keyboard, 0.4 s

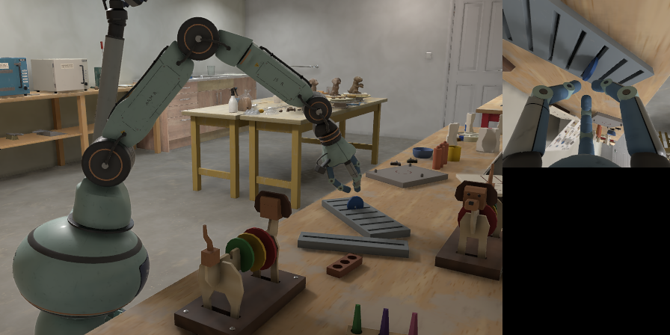R 283 366 1297, 45 88 13, -27 0 96, 19, tips 0 -18 146, 16 9 147, -15 9 146. Base. Camera 452, 0 23 97, 100 0 0

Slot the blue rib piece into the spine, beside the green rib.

> f26 x10 thumb 0 4 1 index -5 -3 0 middle 4 -3 0
